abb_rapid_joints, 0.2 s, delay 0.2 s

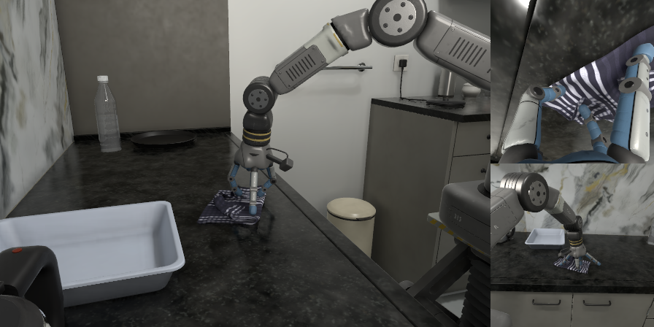R joints 33 53 73 -11 46 -13, 435 -305 836, 5 -20 -98, 97 -20 9, 33, tips 0 -22 123, 96 0 108, 0 24 123, -96 0 109. Torso joints 184. Camera 636 452 1134, -23 -93 -28, -97 25 -1
MoveAbsJ [32.7,53.4,72.6,-11.4,45.7,-13.2], vmax, fine, tool0;
g_MoveTo 32.5;
Set_thumb [0.0,-22.4,122.8];
Set_index [96.4,0.0,108.2];
Set_middle [0.0,23.5,123.4];
Set_ring [-95.7,0.0,109.1];
Set_torso [184.3];

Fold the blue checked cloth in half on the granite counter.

MoveAbsJ [32.2,52.8,74.6,-15.0,47.8,6.5], vmax, fine, tool0;
g_MoveTo 35.1;
Set_thumb [0.0,-25.2,123.8];
Set_index [98.0,0.0,103.7];
Set_middle [0.0,23.8,123.5];
Set_ring [-96.1,0.0,108.9];
